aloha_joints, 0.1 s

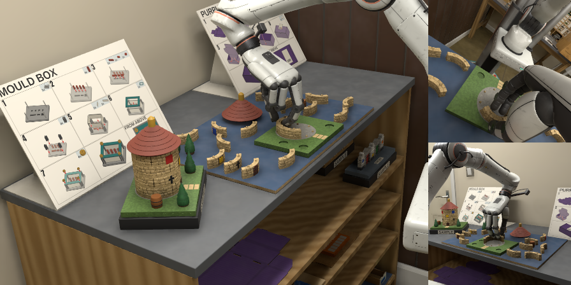R joints 10 38 73 -49 136 133, 556 -103 56, -2 0 -100, -97 25 2, 20, tips 21 46 177, 34 86 178, 10 88 178, -14 61 80, -31 59 73. Torso joints 430. Base. Camera 31 1316 708, 41 -80 -43, -90 -43 -6
[0.180, 0.655, 1.282, -0.851, 2.373, 2.319, 0.15, 0.021, 0.046, 0.177, 0.034, 0.086, 0.178, 0.010, 0.088, 0.178, -0.014, 0.061, 0.080, -0.031, 0.059, 0.073, 0.430, 0.000, 0.000, 0.000]

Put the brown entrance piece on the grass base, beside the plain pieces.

[0.147, 0.625, 1.279, -0.881, 2.437, 2.300, 0.22, 0.021, 0.040, 0.177, 0.034, 0.093, 0.178, 0.009, 0.092, 0.178, -0.014, 0.058, 0.090, -0.030, 0.056, 0.081, 0.430, 0.000, 0.000, 0.000]
